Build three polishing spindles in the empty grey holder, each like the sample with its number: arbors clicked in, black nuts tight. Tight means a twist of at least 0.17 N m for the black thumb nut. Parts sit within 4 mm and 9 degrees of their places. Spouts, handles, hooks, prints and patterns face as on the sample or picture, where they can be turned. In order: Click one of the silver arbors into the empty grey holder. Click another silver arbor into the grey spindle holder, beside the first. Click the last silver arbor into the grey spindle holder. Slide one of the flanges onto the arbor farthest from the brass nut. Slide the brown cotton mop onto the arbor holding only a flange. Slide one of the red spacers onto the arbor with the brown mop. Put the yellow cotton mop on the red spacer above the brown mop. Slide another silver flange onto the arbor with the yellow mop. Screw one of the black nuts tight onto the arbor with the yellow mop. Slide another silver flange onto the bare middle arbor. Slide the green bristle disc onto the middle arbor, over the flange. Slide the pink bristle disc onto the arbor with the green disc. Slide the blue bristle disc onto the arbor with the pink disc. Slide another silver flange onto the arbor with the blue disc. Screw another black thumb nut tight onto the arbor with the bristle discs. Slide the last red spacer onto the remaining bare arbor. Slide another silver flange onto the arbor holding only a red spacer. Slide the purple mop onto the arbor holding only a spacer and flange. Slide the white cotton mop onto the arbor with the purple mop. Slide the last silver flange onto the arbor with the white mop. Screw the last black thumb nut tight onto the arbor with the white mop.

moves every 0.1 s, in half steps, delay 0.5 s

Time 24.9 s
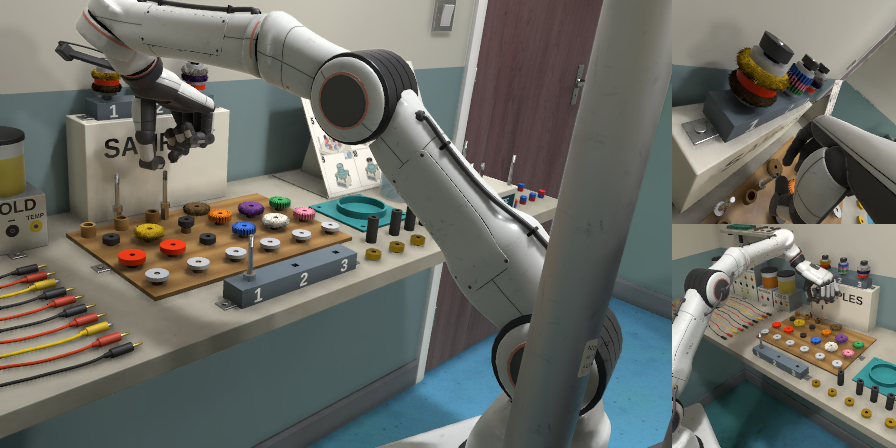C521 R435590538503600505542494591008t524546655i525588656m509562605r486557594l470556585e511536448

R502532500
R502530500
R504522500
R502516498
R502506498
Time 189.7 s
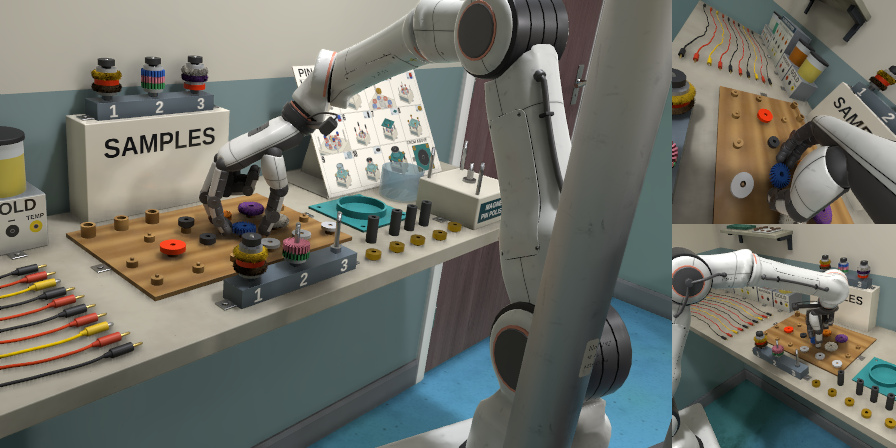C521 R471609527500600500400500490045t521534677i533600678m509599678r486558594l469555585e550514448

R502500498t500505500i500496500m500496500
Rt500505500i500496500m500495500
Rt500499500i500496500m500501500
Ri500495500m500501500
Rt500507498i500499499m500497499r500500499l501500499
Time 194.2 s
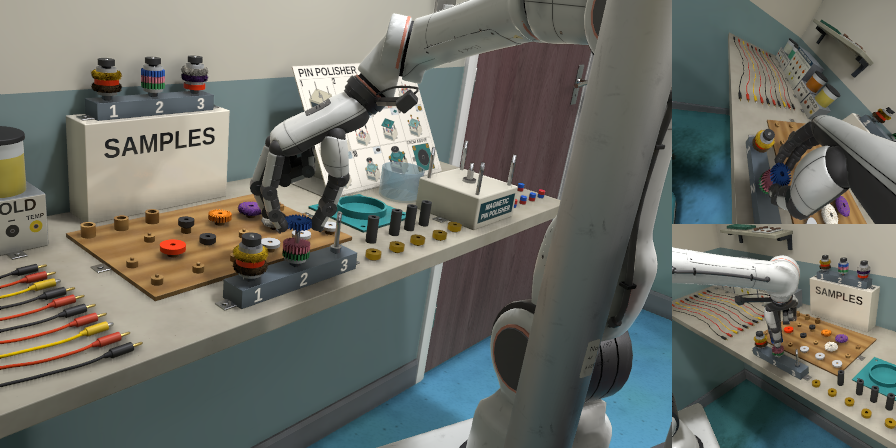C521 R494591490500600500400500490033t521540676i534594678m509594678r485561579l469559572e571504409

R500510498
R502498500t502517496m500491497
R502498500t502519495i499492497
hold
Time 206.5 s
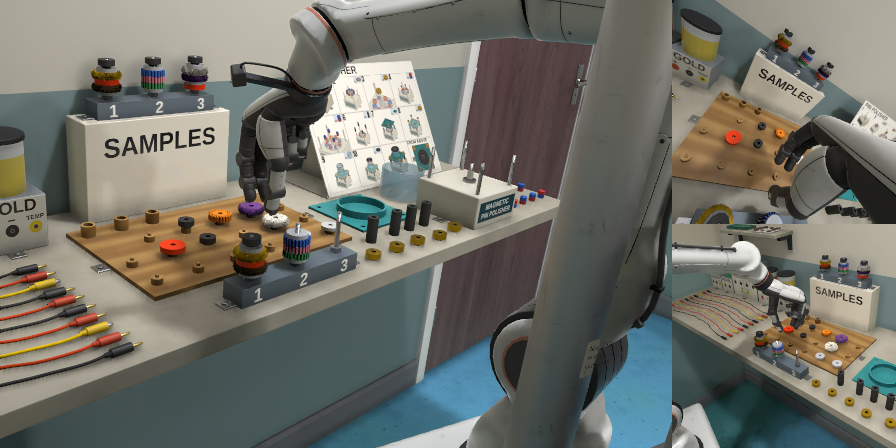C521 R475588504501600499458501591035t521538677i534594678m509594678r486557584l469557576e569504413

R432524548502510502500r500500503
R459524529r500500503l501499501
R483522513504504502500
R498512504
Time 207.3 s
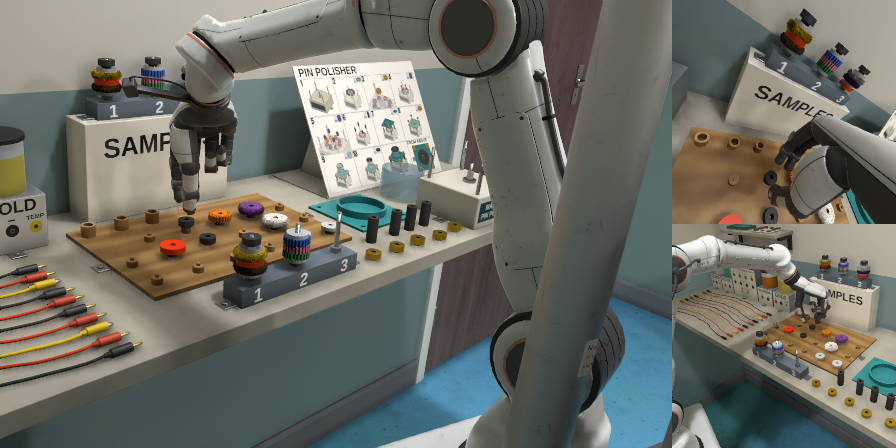C521 R445600526501600499473501596034t522539677i533595678m509594678r486557593l470556584e539513435

hold
R504496498
hold
hold
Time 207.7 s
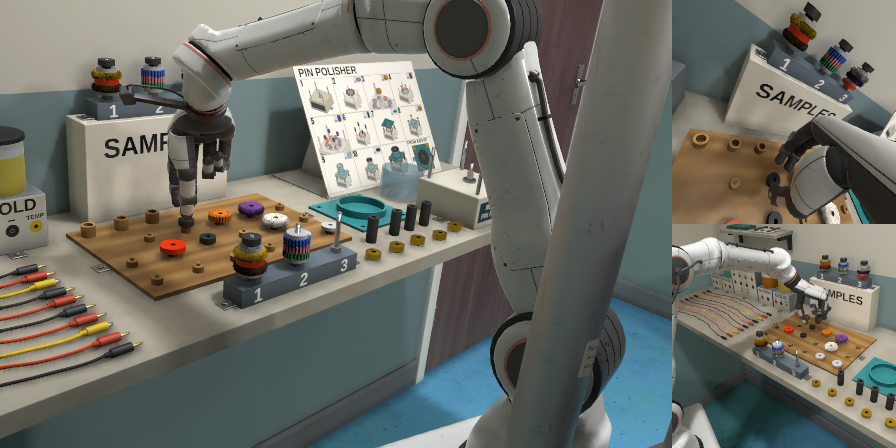C521 R445601526500600500473500596034t522539677i533595678m509594678r486557594l470555584e539513435

hold
R504506498t500503499i500498499m500499499
R504514498t500507499i500496499m500497499r500500498l500501498
R504522498t500502500i500499500m500499500r499500500l500501500
R502526500t500506499i500498500m500497500r500500498l500500499
R504526500t500497501i500500501m500500501r500500501l500500501
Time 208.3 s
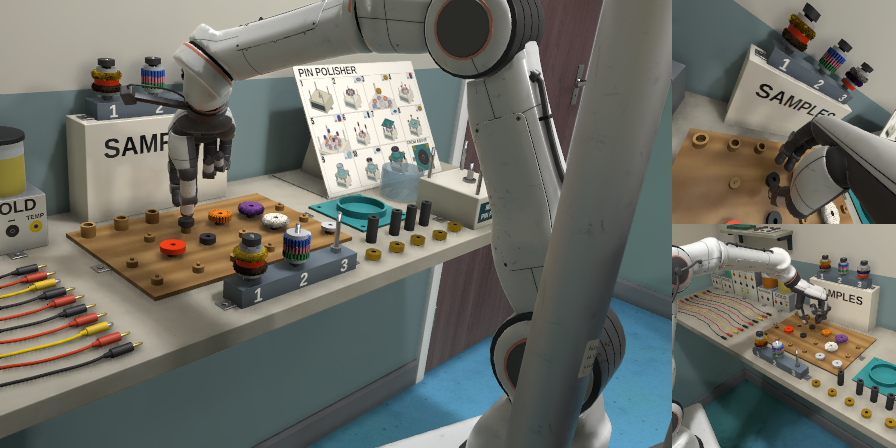C521 R445601526500600500473500596034t522539677i533595678m509594678r486557594l470555584e539513435

R504518498
R502506498i500501500
Rt500498500m500501500
hold
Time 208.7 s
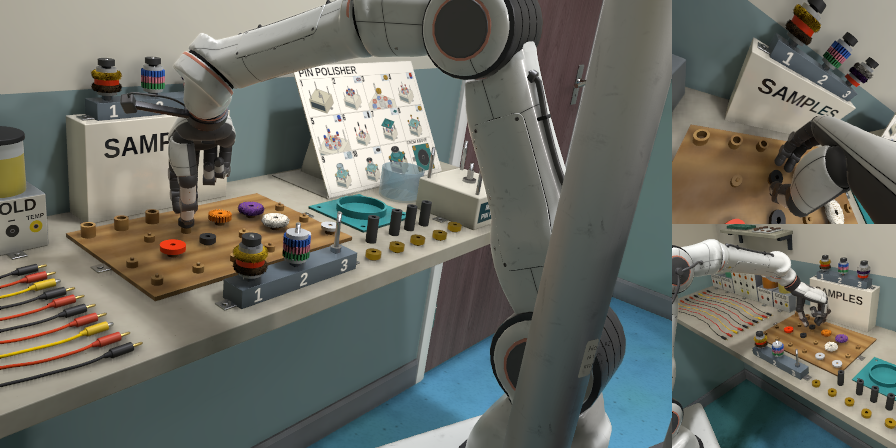C521 R445606526500600500473500596027t522544676i533592678m509592678r486557593l469556584e538513435

hold
Rt500504500i500498500m500497500
Rt500506500i500496500m500495500
Ri500496500m500495500
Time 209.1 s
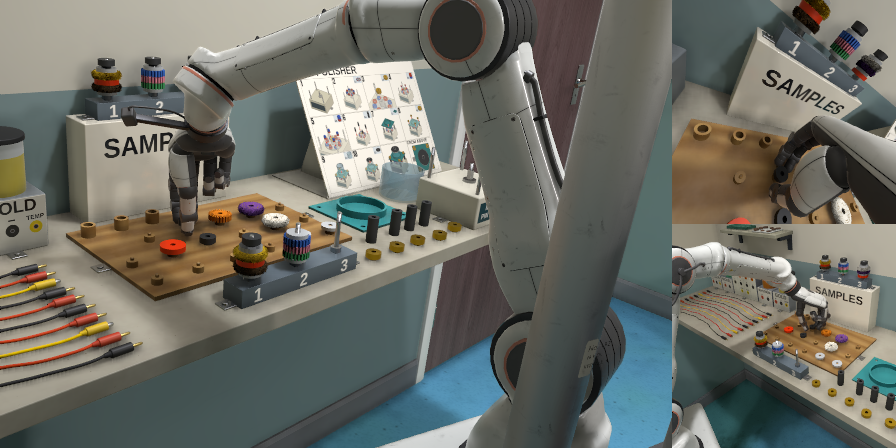C521 R445609526500600500473500596031t521541677i533592678m509592678r486557594l469556584e538513436

Rt500505500i500495500m500494500
Rt499500500i500495500m500499500
Ri500495500
Rt500505499i500499500m500497499
Rt501512497i500499499m500494498r500501497l501500498
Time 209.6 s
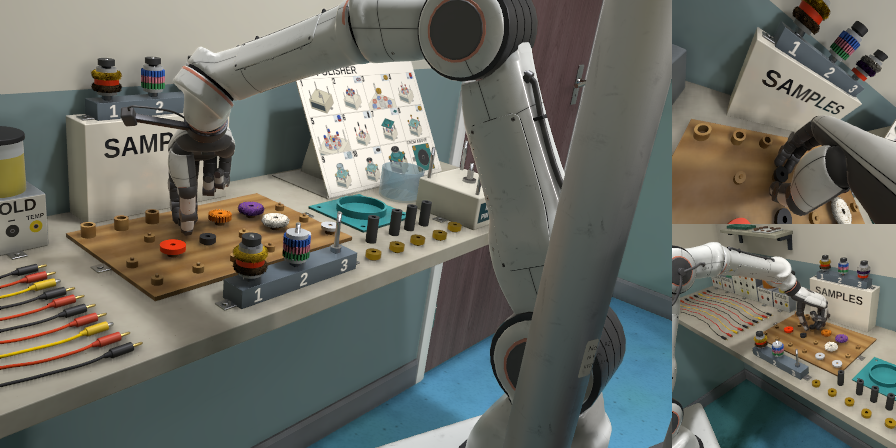C521 R445609526500600500473500596023t522545677i533589678m509589678r486557594l469556584e538513436

R504496500t502512497r500500496l501501496
R504484500t502512497i499497499m499493498r500500496
R504470496i499496499m499493497r500500496l501501496
R519452486500498500500m499492497r500500496l501501497
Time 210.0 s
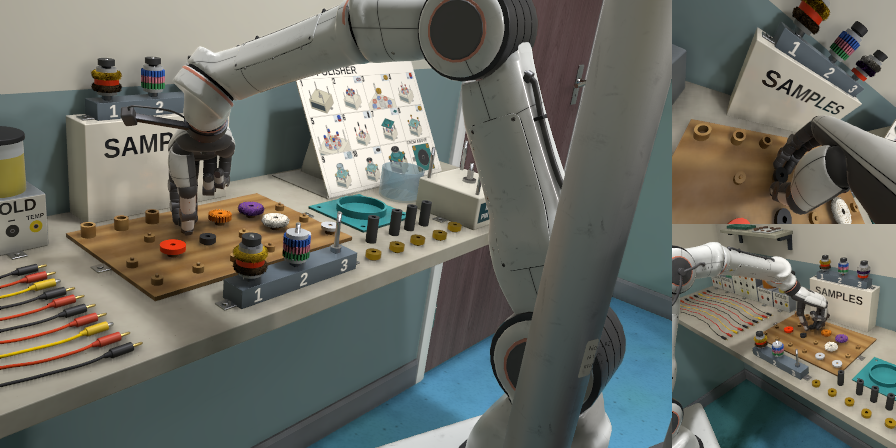C521 R445608526500600500473500596021t521544677i534585678m509587678r486557594l469556584e538513436

R538442473500496500500i499495498r500501496l501501497
R562450459500494500500t500511497r500501496l500501497
R577466447498492500500t500512496r499501496l500501497
R585472441498492500500t501514496i499495499m500492497r499501496l500501497
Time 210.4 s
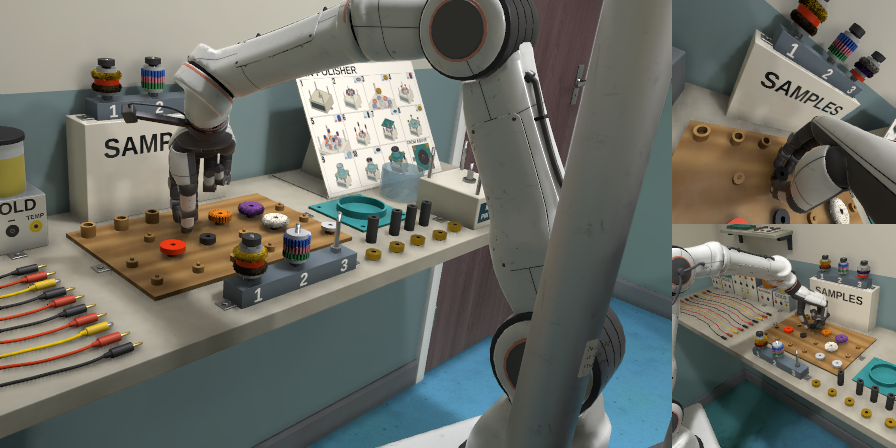C521 R446606526500600500473500596019t522547677i534587678m509587679r486557589l470557580e539513435

R585472441498492500500t501516495i499494498m500491496r499501497l500501497
R588472439498492498500r500502497
R586472439498492498500t501515496
R585472441498492498500r500502499l500500499
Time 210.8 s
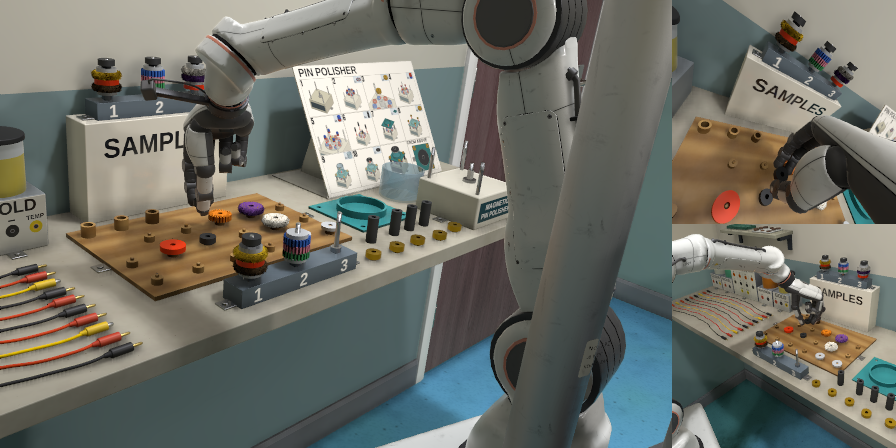C521 R457596517500600501469499595018t522547677i533586677m508587679r486558584l470558576e552507425

R585472441498490498500
R579476447498492498500
R570480452496494498500
R545498470496496498500
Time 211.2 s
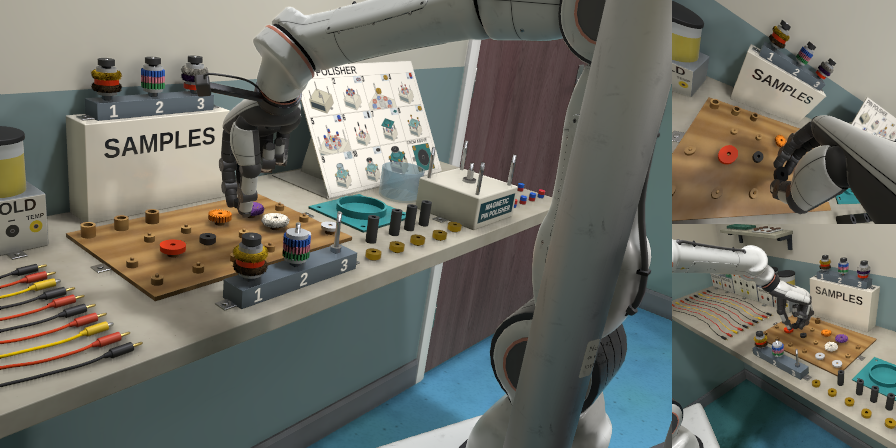C521 R475590504499600501463498593018t522547677i533586677m509587678r486560580l469560573e571504411

R521514486
hold
R502504500
hold
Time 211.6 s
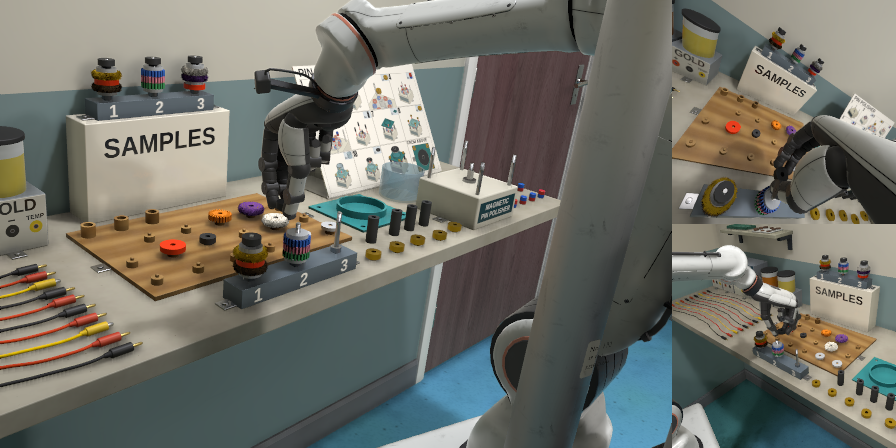C521 R492585492499600501458498591018t522547677i533585677m509586678r486561580l469559572e588508396

hold
R500500500
hold
R500502500t501521493i499492497m500489495
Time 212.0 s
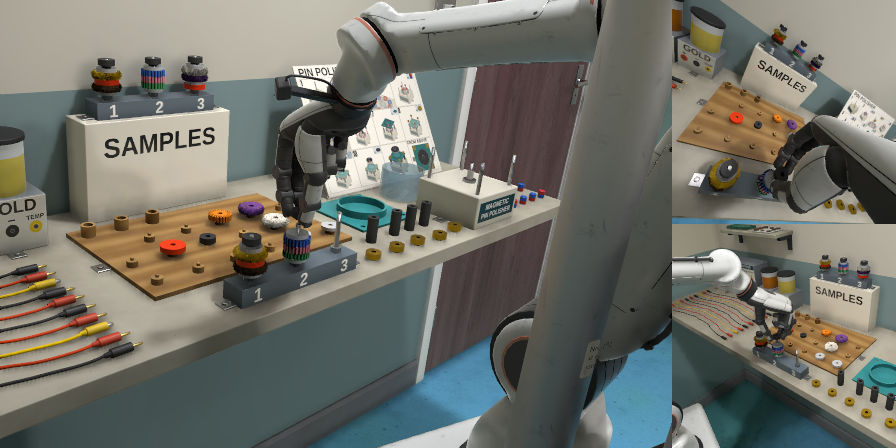C521 R495587490499600500457499590018t522547677i533585677m509586678r486561580l469559572e590509394

R498504500t501523493m499488495
R498508500i499492498
R500508500i498492498m499488495
R500508500
R500506500
R500506500
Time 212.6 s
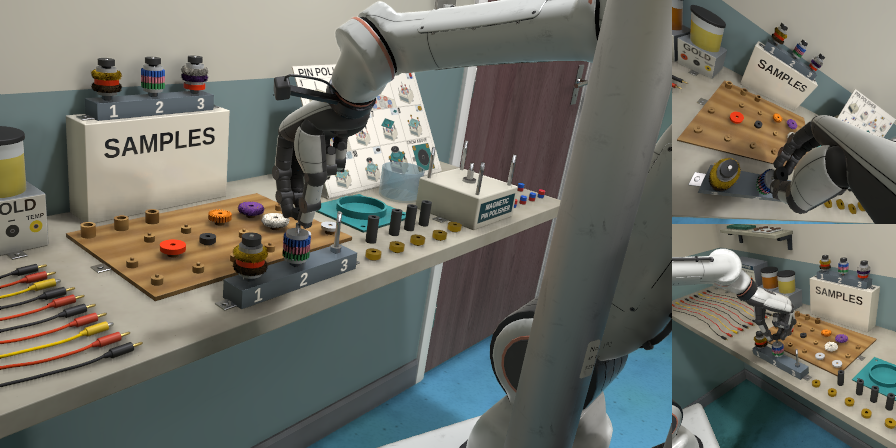C521 R494587490500600500457500590018t522547677i534585677m509586678r486561580l469559572e590509394

R502508500
R502510500
R500510500
R500506500
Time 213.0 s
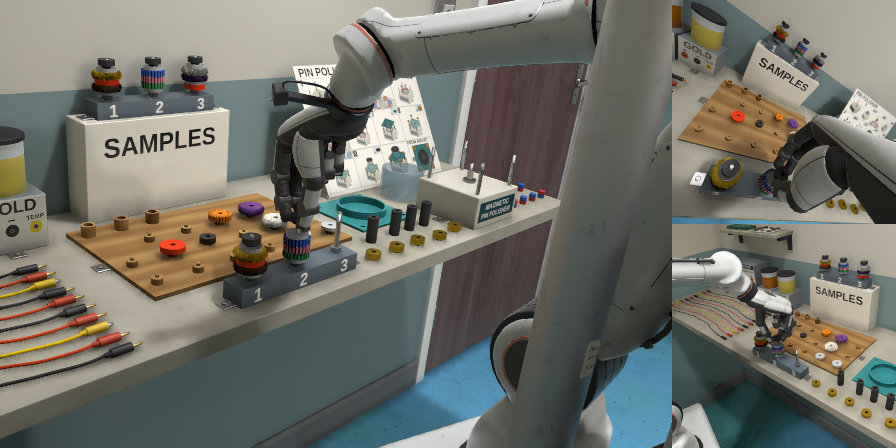C521 R494589490500600500457500590017t521548677i533585678m508587678r486561580l469559572e589508395

hold
hold
R500504500500522500500
R500504500500546500500t502521494m500489496
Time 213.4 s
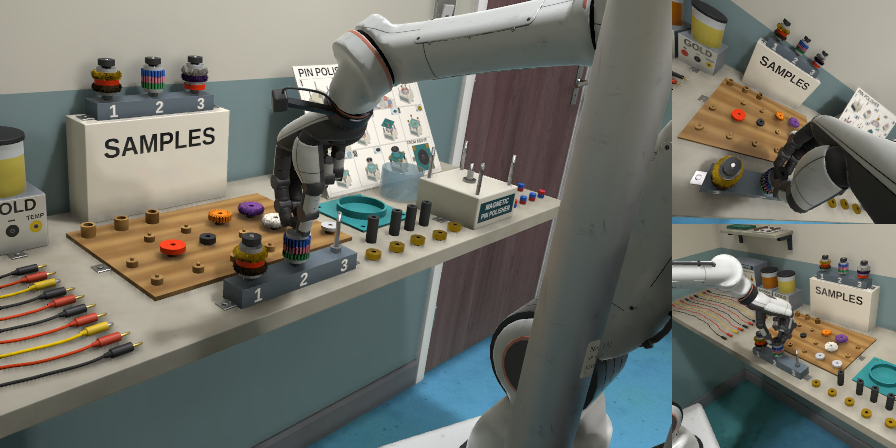C521 R494591490500600500457500590017t521548677i533585678m508587678r486561580l469559572e589508395

R500502500500564500500
R500502502500578498500t502519494i499493498m500490496
R500502502500586498500
R500502502498596498500
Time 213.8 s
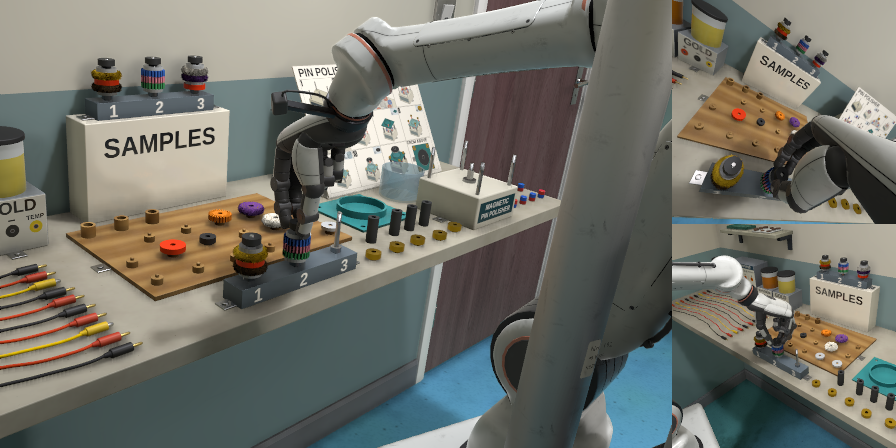C521 R494591490500600500459500591017t521547677i533585677m508586678r486561580l469559572e589508396

R500502502498604498500
R500502502498610498500
R502502502498610498500
R502502502498612498500
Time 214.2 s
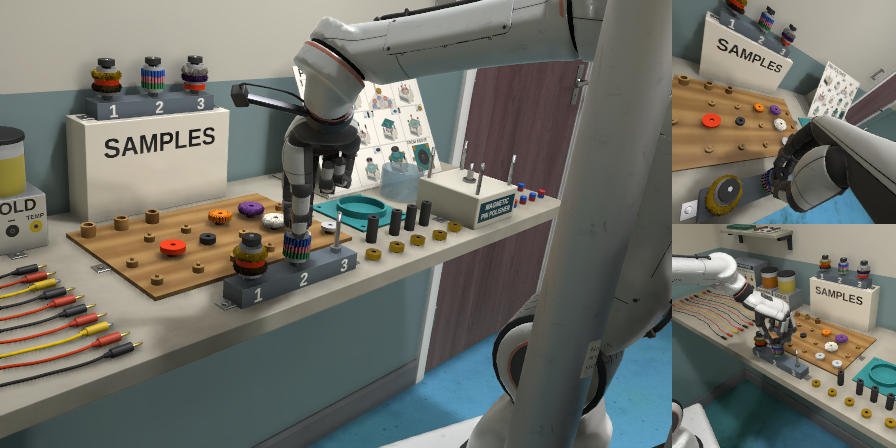C521 R494591490499600501509499600017t521547677i533585678m509587678r486561580l469559572e581505406

R502502502498612498500
R504502502496612500500
R504502502496610500500
R504502500498614500500
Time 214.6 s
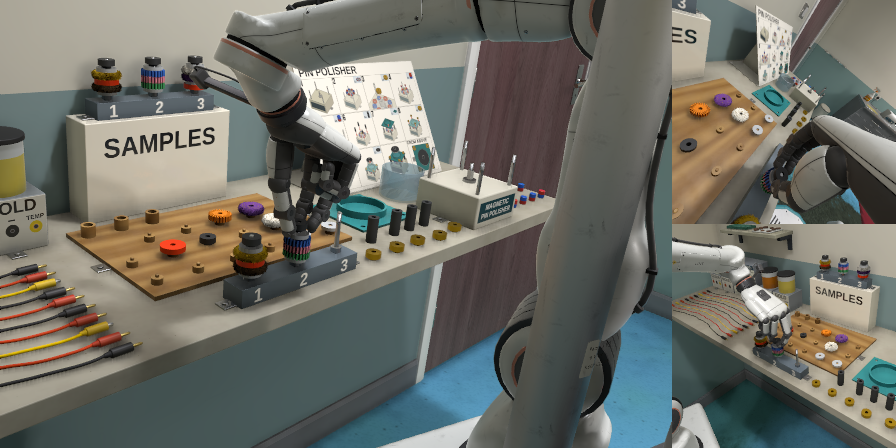C521 R494591490498600501576500565018t521547677i533585678m509587678r486561580l469559572e559505418

R502500500498612500500
R504500500498606502500t503519494
R504500498498598502500
R504500498500590502500
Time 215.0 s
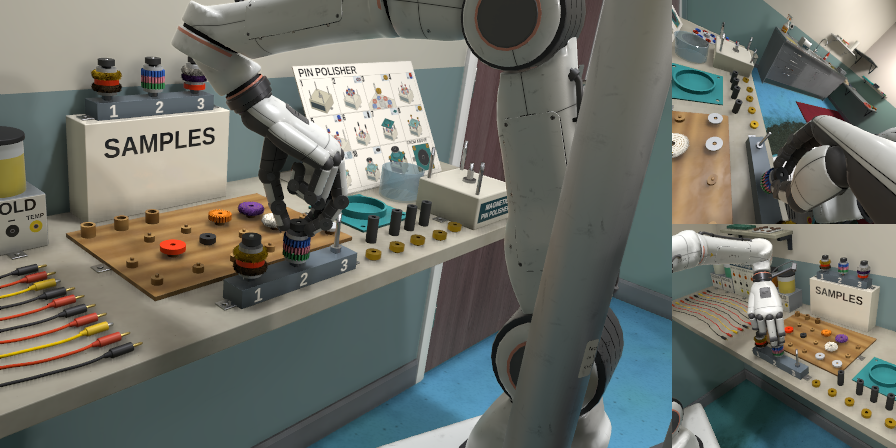C521 R494591490499600501599501487018t521547677i533585678m509587678r486561580l469559572e542511432

R504500498500590502500
R502500498500578504500
R502500498500560504500
R502500498500538502500
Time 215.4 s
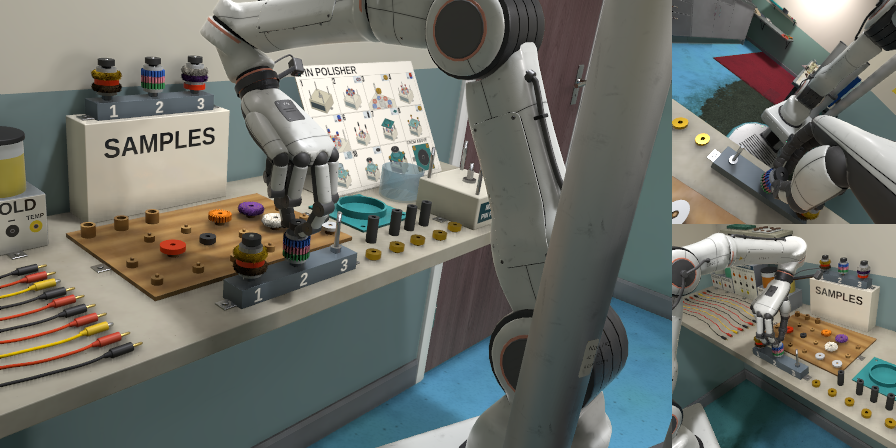C521 R494592491500600501559500419017t521547677i533585678m509587678r486561580l469559572e542514441

R502500498500516502500
hold
hold
R500500498502494502500t502514496i499495499m500493498
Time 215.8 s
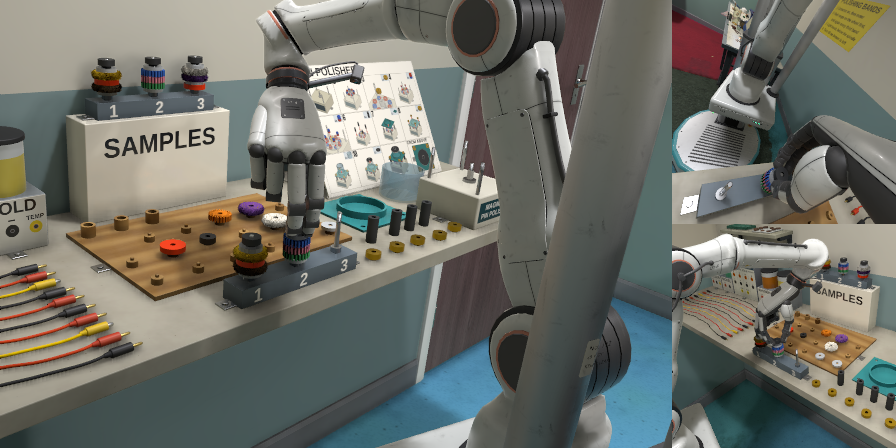C521 R494592491501600500503500400018t521547677i533585678m509586678r486561580l469559572e548512441

R500500498500488502500t501504499i500499499m500498499
R502500498500482500500t500499500i500501500m500501500
R502500498500472500500t499499500i500501500m500502500
R500500498500456500500t499499500i500502500m500502500
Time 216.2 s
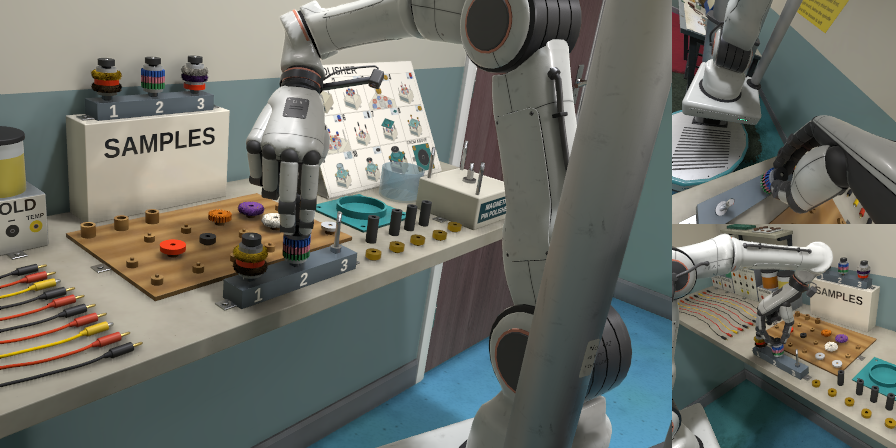C521 R494592491500600500491500400018t521547677i533585678m509586678r486561580l469559572e550511440

R500500500500440500500t499498500i500502500m500503500
R500500500500424498500t499495500i500505500m500504500r500499502l500499502
R500500498500412498500t500496499m500503500l501498505
R500498498500404498500t500498499r500497509l502496506
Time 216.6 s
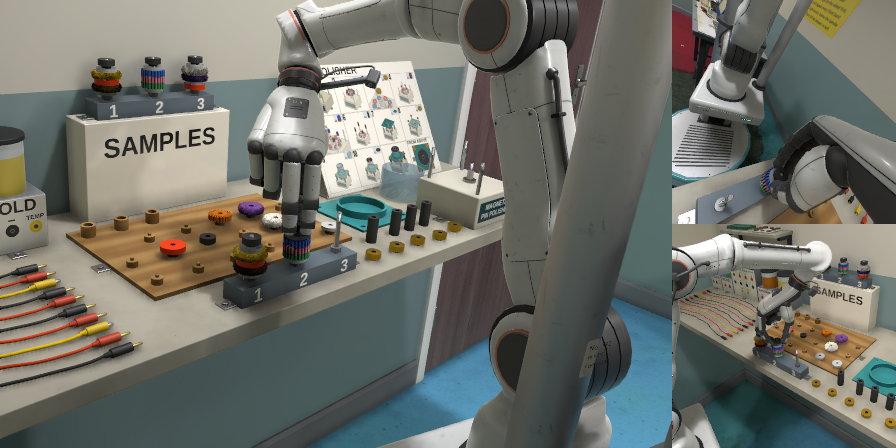C521 R494592490500600500501500400021t522545677i534586678m509587678r486561580l469559572e548512441

R500498498500394498500r500498506l501498507
R500498498502390498500
R502498498502390498500r500500503l500501504
R502496498502390498500l501500502
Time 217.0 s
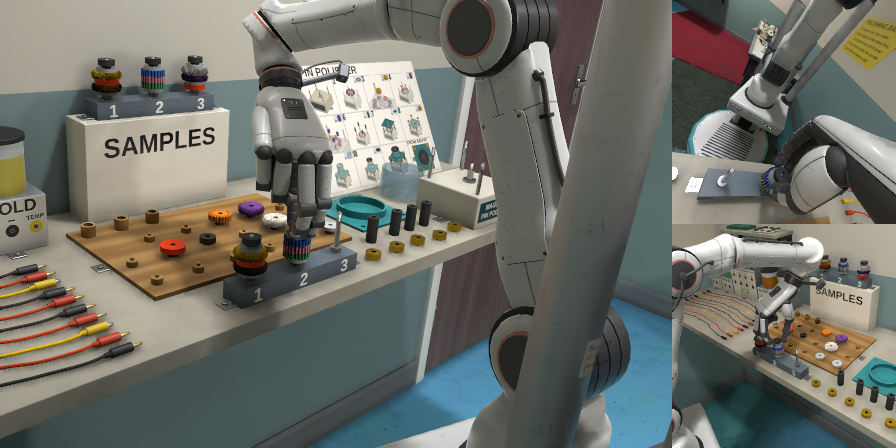C521 R494592491499600500548501412028t521541677i534590678m509591678r486560581l468559573e542514441

R502496498502390498500r500500503l501500502
R500496498500388500500r500500503l501499502
R502496498500388500500r500500503
R502498498502390500500
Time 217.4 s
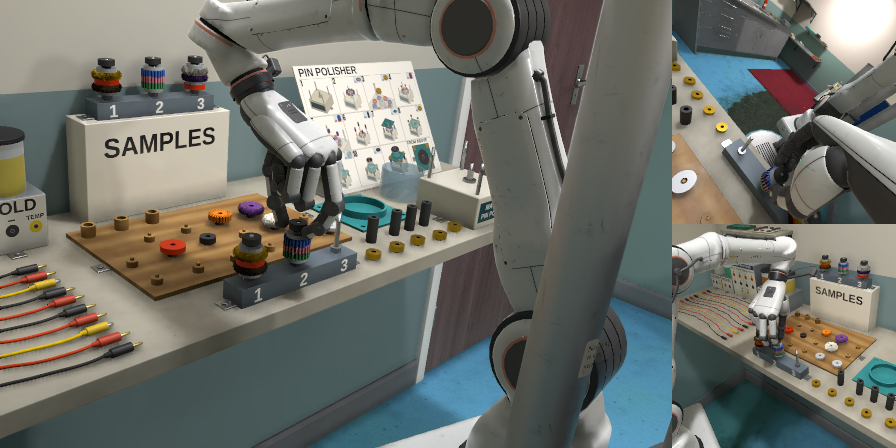C521 R494592490499600500596501473030t521540676i534592678m509592678r486558588l469556581e543510431

R502498496502394502500r500500502
R502498496502394502500
R504496498502398502500
R502496498502408504500
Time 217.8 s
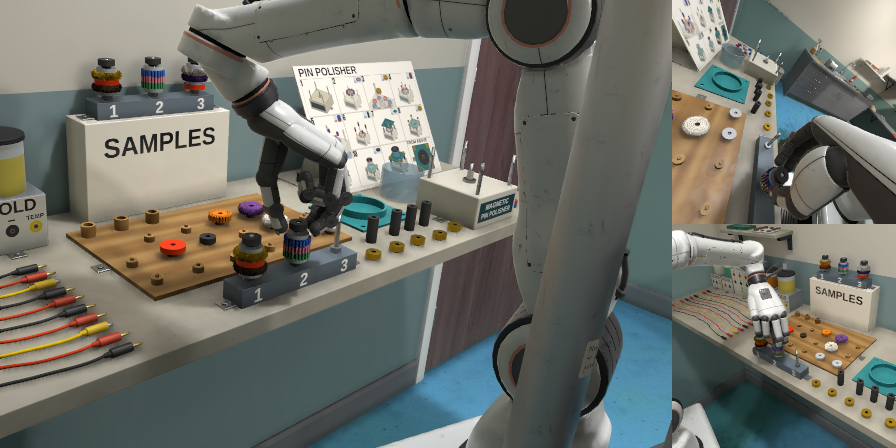C521 R494592490500600499584501554030t521540676i534592678m509592678r486558592l470556584e559505418

R502496498502424504500
R502496498502440504500
R502498500500448504500
R504498500500448502500
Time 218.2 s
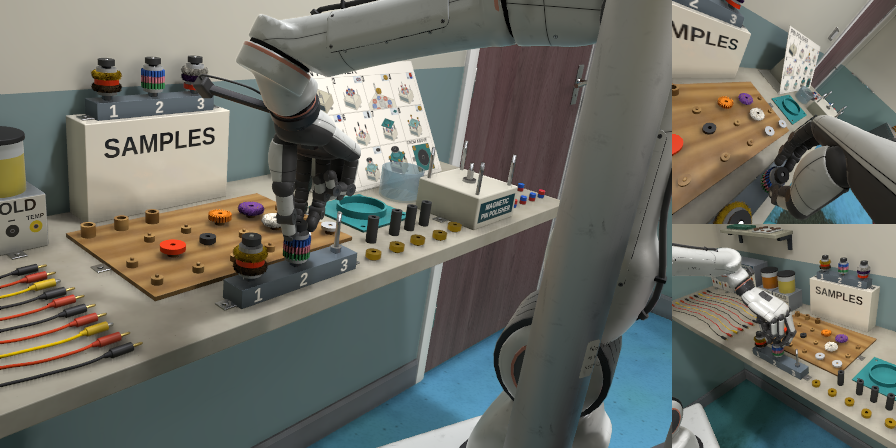C521 R494592490501600499520501598030t521540676i534592678m509592678r486558594l470555584e581505406

R504496502502452502500
R502496502500458504500
R502498502500458504500
R502498502500458502500
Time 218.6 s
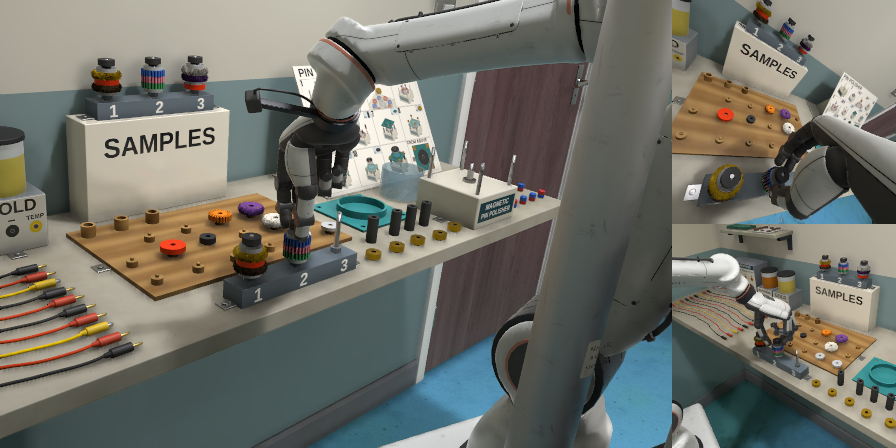C521 R494592489501600500467501594030t521540676i534592678m509592678r486558594l470555584e589508397

R502498500500458502500
R502498500500456502500
R502498502498454502500
R502498502498454502500
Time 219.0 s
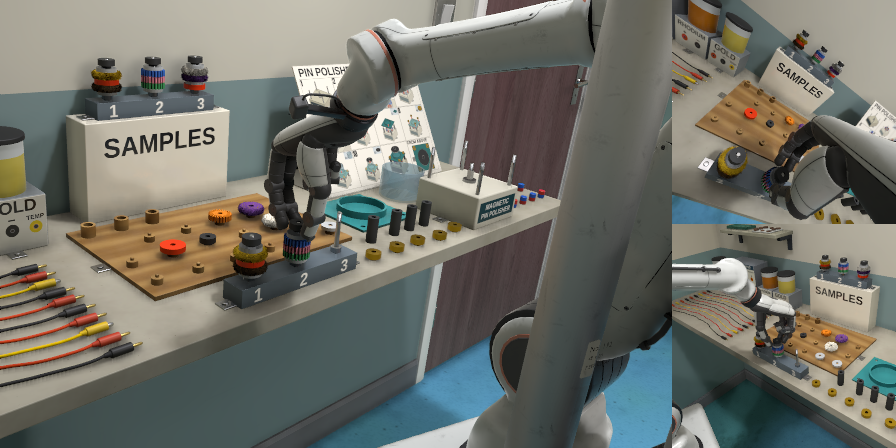C521 R494592490501600500436501577030t521540676i534592678m509592678r486558594l470555584e587508393

R502500502498454502500
R500498500500452502500
R500498500498442502500
R502498502498432502500
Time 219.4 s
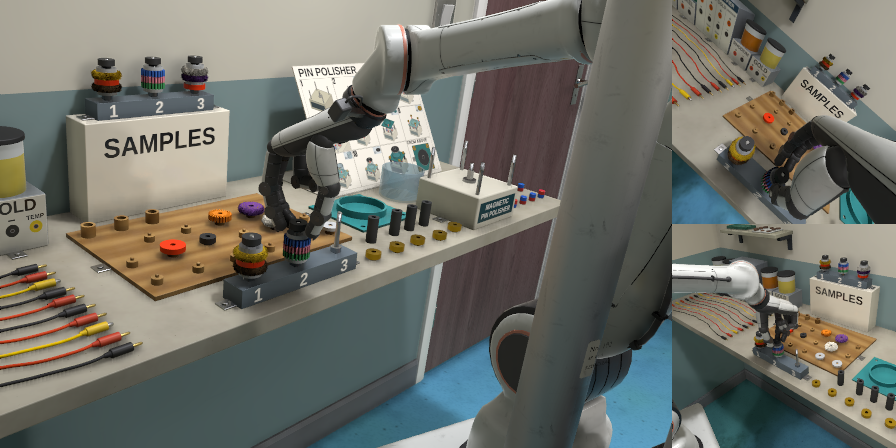C521 R494592490501600501414500551030t521540676i534592678m509592678r486558594l470555584e582507394

R502500504498426500500
R502500502498420500500
R502500502496412500500
R502500502496406498500
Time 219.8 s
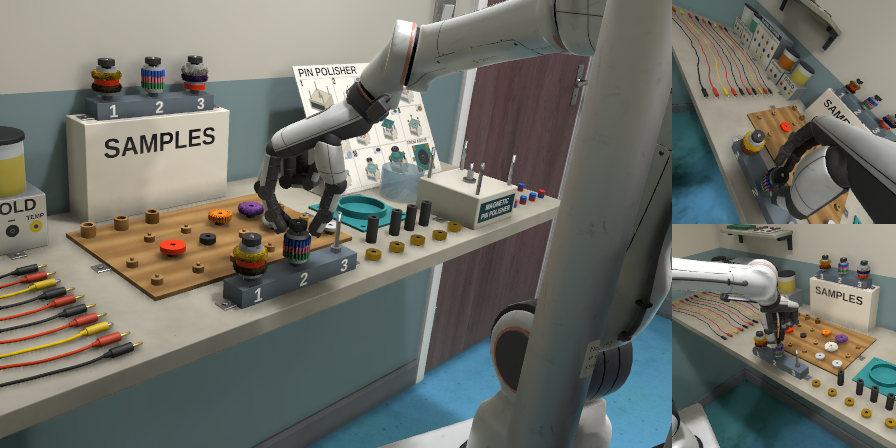C521 R494591490500600501401500517030t521540676i534592678m509592678r486558594l470555584e575505402

R502500502496402498500
R500500500496414498500
R500500500498430496500
R500500500498454496500
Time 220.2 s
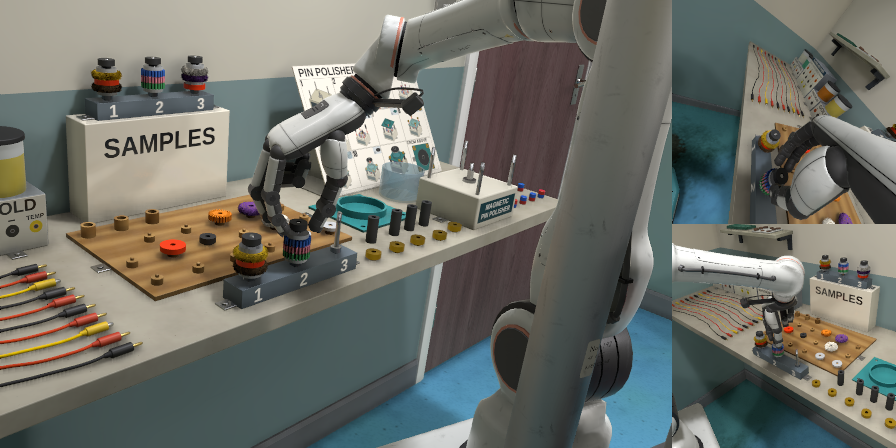C521 R494591490499600502409500460030t521540676i534592678m509592678r486558594l470555584e566505419

hold
hold
hold
hold
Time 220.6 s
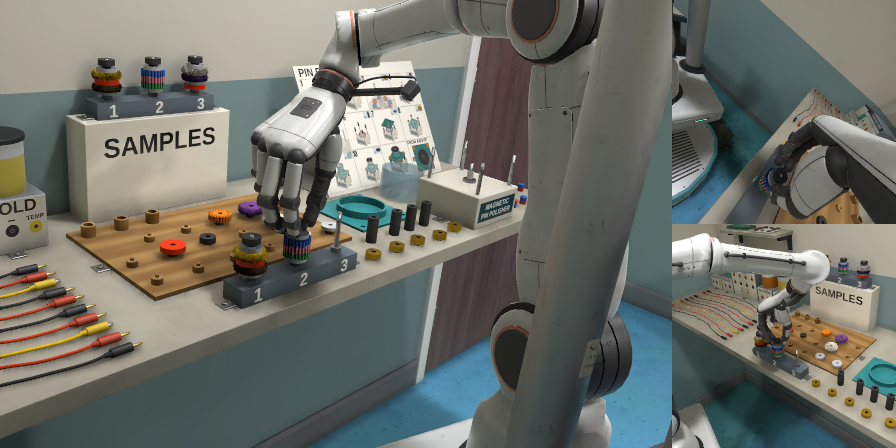C521 R494591490498600501454500411030t521540676i534592678m509592678r486558594l470555584e556508435

R502498498500506500500t500504500i500496500m500495500
R502498498500510500500
R504498500500512500500i500496500m500495500
R504498500500516500500t500499500i500496500m500495500
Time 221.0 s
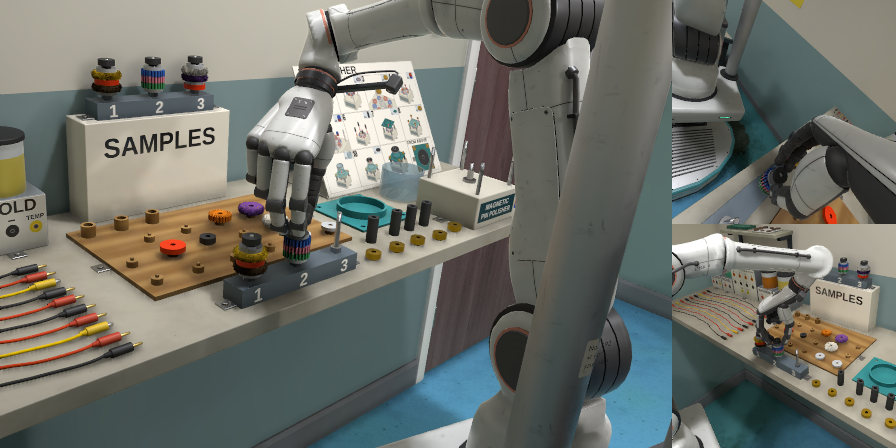C521 R494592490500600500466500406030t521540676i534592678m509592678r486558594l470555584e554509437

R502498498500520500500i500496500m500495500
R502498498500526500500t501500500i499500500m500499500
R502500498500542502500t501508499i499498499m499497498r500500498l500500499
R502500498502560502500t502515497i499495498m499495497r500500496l500500496
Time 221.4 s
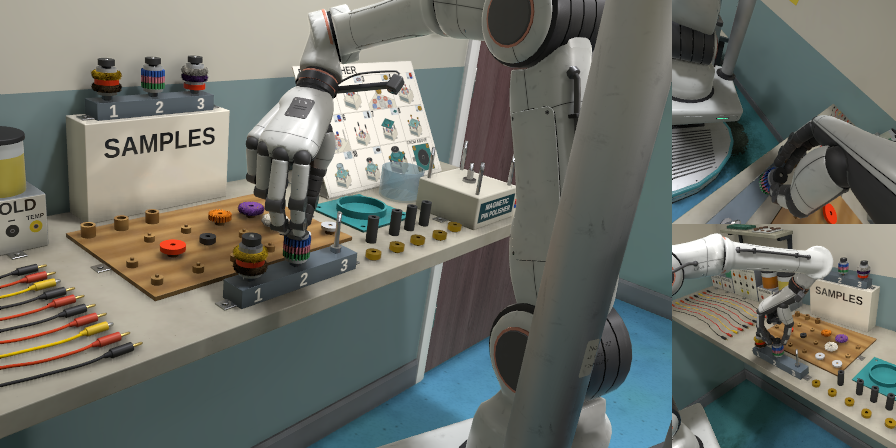C521 R494591490500600500462500408024t521543676i534588678m509588678r486558594l470555584e555509436

R504498498502578500500t502518495i499492497m499492496l501501496
R502498496502590500500r499500496l501501496
R502498496502588502500t502517495i499492498m500490496r499500496l501501496
R502498496504584502500r500500496
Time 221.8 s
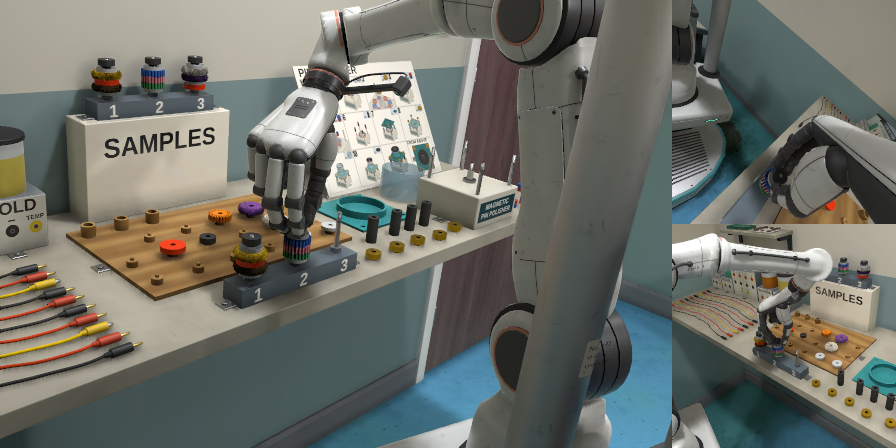C521 R494591490500600500446500416022t521542676i533586678m509585678r486558594l470555584e558507432

R502498496504580502500r500501496l500501497
R502498496504570502500r500501496l500501497
R502498498502558500500
R500500496502554500500t504517495r500501496l500501497
